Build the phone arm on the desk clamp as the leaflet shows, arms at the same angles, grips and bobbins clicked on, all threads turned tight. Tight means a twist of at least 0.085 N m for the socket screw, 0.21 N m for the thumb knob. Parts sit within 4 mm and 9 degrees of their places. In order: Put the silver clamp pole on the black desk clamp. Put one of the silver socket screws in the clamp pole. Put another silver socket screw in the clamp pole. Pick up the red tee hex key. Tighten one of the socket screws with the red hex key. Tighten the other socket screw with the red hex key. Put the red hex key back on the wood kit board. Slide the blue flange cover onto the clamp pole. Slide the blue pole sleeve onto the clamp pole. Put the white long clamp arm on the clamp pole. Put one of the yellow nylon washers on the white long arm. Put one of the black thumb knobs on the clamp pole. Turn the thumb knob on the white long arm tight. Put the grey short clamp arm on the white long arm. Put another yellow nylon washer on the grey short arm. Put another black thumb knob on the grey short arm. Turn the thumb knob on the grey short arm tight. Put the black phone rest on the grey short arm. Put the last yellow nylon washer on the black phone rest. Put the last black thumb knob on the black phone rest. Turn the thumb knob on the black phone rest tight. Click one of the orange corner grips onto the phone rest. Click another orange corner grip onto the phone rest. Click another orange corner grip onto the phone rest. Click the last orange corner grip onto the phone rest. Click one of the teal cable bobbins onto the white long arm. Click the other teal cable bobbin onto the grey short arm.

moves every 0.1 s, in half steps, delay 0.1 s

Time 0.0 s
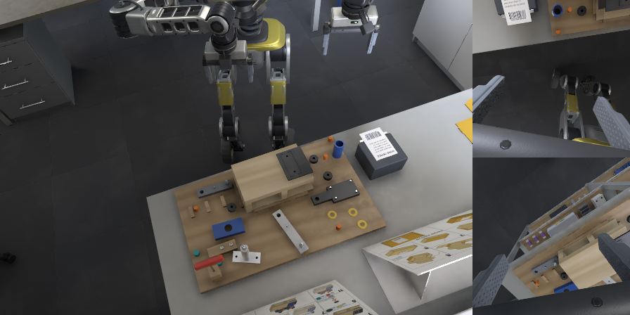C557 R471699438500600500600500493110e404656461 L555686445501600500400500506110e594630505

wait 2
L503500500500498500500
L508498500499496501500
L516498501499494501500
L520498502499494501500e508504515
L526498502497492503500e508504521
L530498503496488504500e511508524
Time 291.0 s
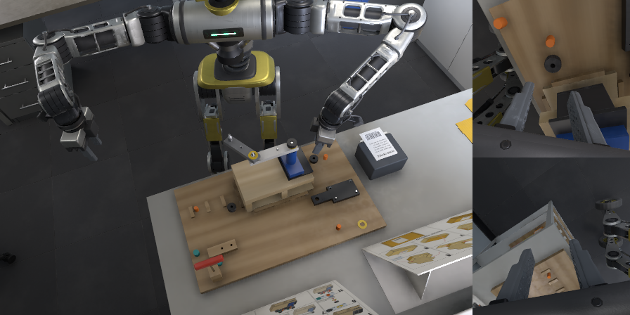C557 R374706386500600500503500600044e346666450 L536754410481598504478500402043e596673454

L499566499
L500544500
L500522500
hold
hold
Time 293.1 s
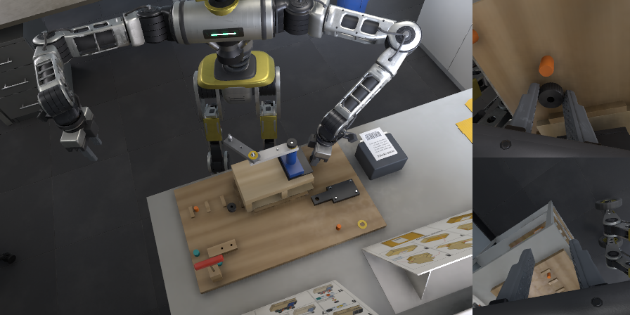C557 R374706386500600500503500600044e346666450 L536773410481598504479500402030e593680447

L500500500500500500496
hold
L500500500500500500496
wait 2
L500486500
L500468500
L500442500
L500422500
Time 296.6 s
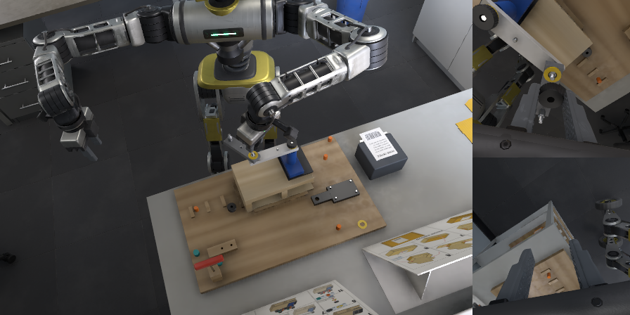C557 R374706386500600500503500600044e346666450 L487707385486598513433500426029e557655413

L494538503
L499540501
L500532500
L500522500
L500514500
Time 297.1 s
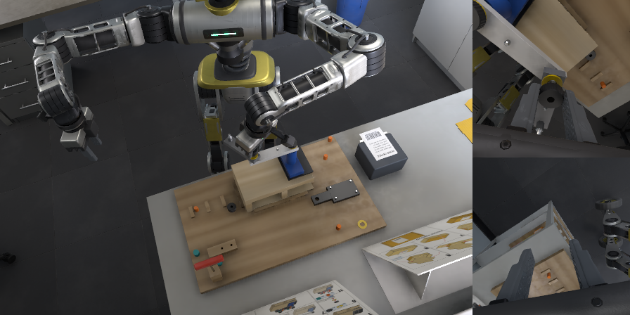C557 R374706386500600500503500600044e346666450 L486716385486598513433500426029e557659412

L500510500
L500506500
hold
hold
L500502500500500500511
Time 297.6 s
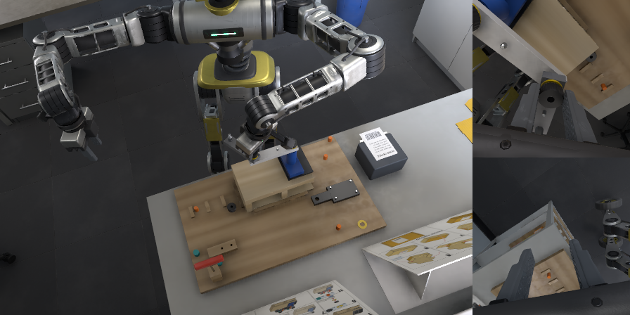C557 R374706386500600500503500600044e346666450 L486718385486598513433500426029e557660411

hold
L500500500
hold
L500500500497500497500
L500500500494500495500
L500500500491500489500
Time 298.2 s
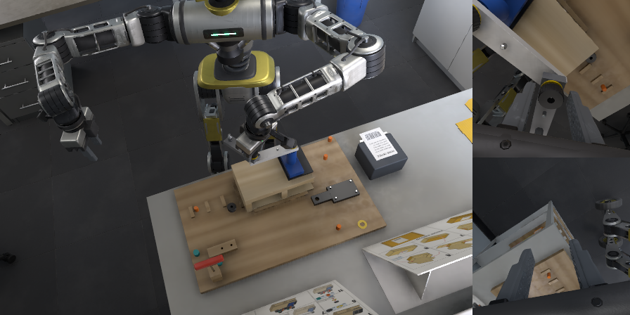C557 R374706386500600500503500600044e346666450 L486719385487598512433500426040e557660411

L500500500487500485500
L499500501485500483500e480474498
L500500500488500486500
L500502500491500492500
L500502500
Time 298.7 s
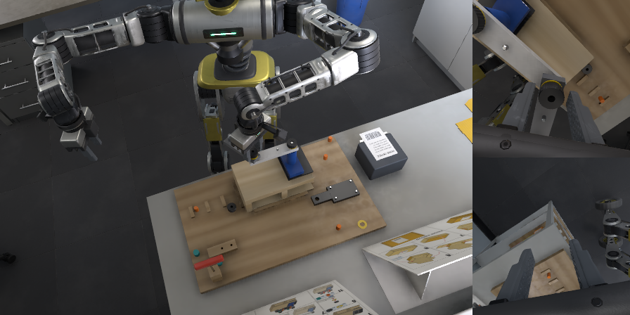C557 R374706386500600500503500600044e346666450 L486719385499600501433500426040e553655411

hold
hold
hold
L500500500501462499496
L500500500503424500500
L500498500501408501500e496484504
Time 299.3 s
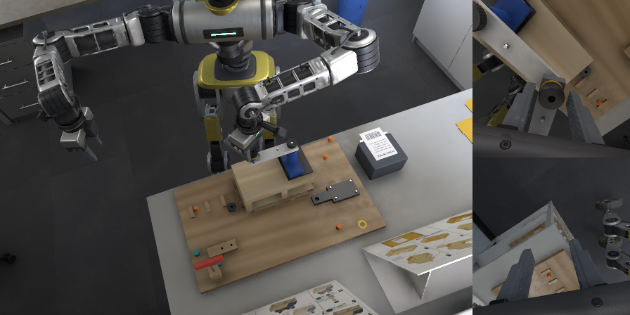C557 R374706386500600500503500600044e346666450 L486719385500600500441500419036e552654411

L500498500500412500492
L499500501500440500500
L499500501500478500492
L500500500500534500500
L500500500500584500492
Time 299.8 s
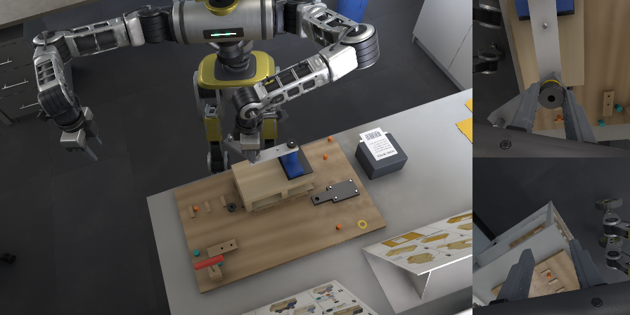C557 R374706386500600500503500600044e346666450 L485719385500600500498500400029e551651411

L500500500500608500500e503512497
L500500500500610500500
L500500500500610500500
L500500500500612500500e503512497
L500500500500612500500
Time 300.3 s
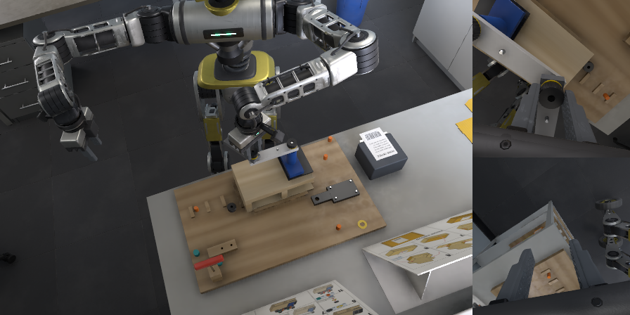C557 R374706386500600500503500600044e346666450 L486719385500600500420500440028e552655410

L500500500500610500500
L500500500500610500500e504512498
L500500500499610499500
L500500500499612499500
L500500500500612500500e501508499
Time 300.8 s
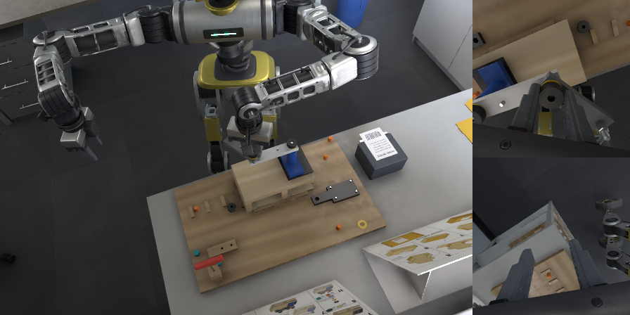C557 R374706386500600500503500600044e346666450 L486719385501600500408501539028e553659410

L500500500500610500500
L500500500499610501500
L500500500500612500500e501510499
L500500500500612500500
L500500500499610499500
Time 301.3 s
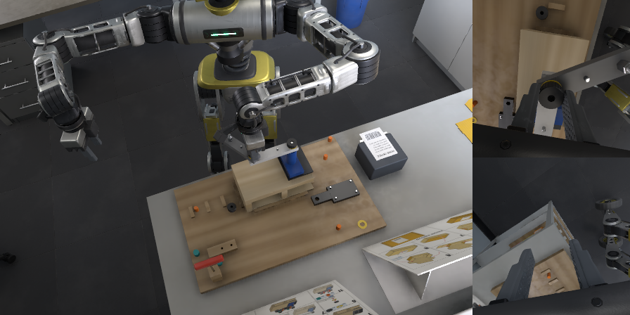C557 R374706386500600500503500600044e346666450 L486719385500600500476500597028e553662409

L500500500499610501500e499506499
L499500501499612501500
L499500501499612501500
L499500501500610500500
L499500501500610500500e499504499
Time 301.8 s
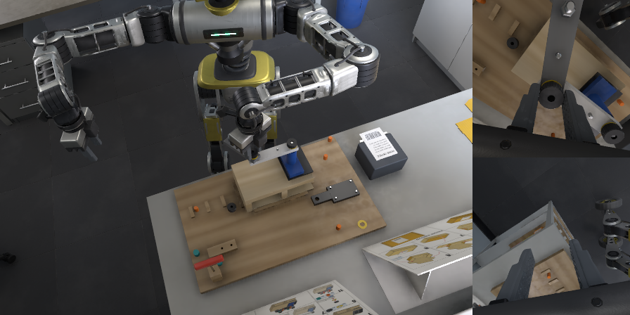C557 R374706386500600500503500600044e346666450 L486719385500600500578500562028e554664409

L499500501499612501500
L499500501499612501500
L499500501500610500500e499506499
L499500501500610500500
L499500501500612500500
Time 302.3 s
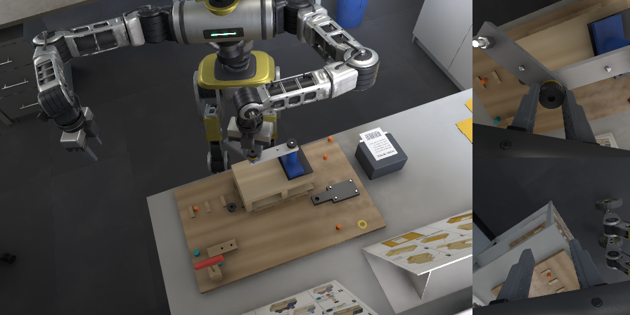C557 R374706386500600500503500600044e346666450 L486719385500600500594500465028e554666409

L500500500500606500510e499506499
L500500500500570500508
L500500500500532500500
L500500500500512500500
hold
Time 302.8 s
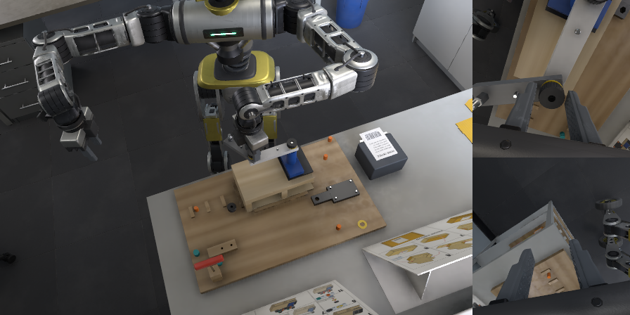C557 R374706386500600500503500600044e346666450 L485719385500600501547500412036e554668408

hold
hold
hold
L500500500500452500500
L500500500500406500500e501492501
L500500500500388500500
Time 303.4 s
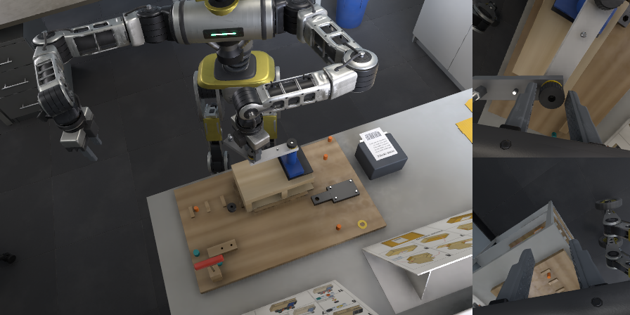C557 R374706386500600500503500600044e346666450 L485719385500600500564500423036e554668408

L500500500500388500500
L500502500501388499500e497492500
L500500500501388499500
L500498500500386500500
L500500500500386500500e503490503
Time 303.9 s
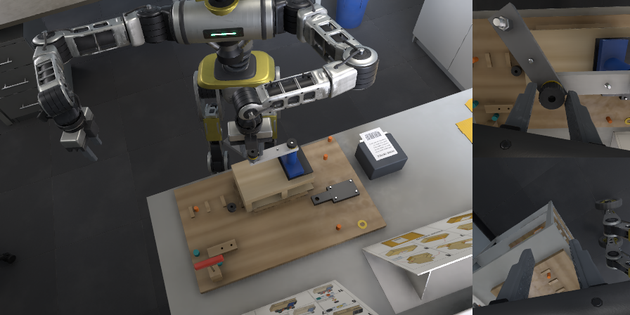C557 R374706386500600500503500600044e346666450 L485719385500600500599500517036e553666408

L500500500500388500500
L500500500500388500500
L500500500501388499500e499488501
L501500499501386499500
L500500500500386500500
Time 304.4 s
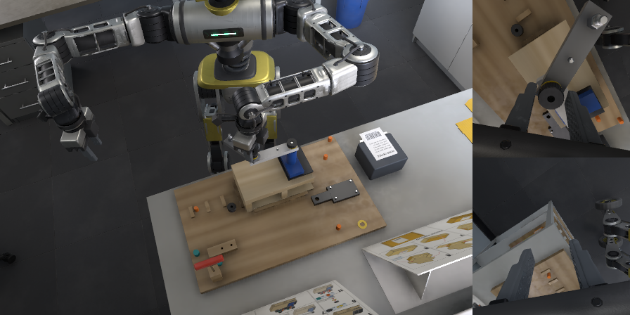C557 R374706386500600500503500600044e346666450 L486719385500600500534500594036e553663409

L500502500500388500500e499490501
L500500500500388500500
L500498500500388500500
L501500501500388500500e500488503
L500500500500386500500
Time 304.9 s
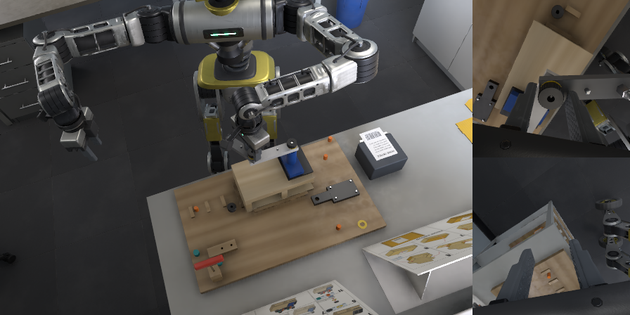C557 R374706386500600500503500600044e346666450 L486719385500600500436500577036e553661409

L500500500501386501500
L500500500501388501500e500488503
L500500500500388500500
L499500501500388500500e499482504
L500500500500386500500
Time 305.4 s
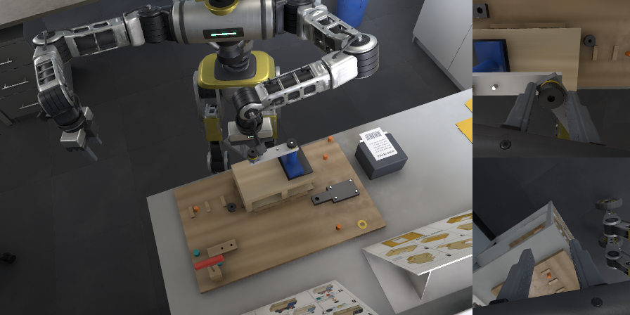C557 R374706386500600500503500600044e346666450 L485719385500600500402500482036e553657410

L500500500500386500500
L500500500500388500500e499484504
L500500500500388500500
L500500500500388500500
L500500500501394501492e496484504
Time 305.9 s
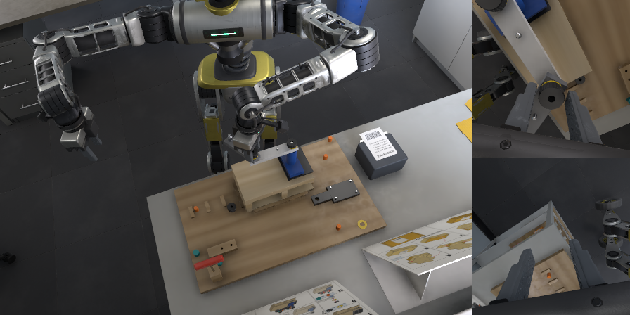C557 R374706386500600500503500600044e346666450 L486719385500600500457500410036e552653411

L500500500501428501500
hold
L500500500500534500500
L500500500500584500500
L500500500500608500492e504516496
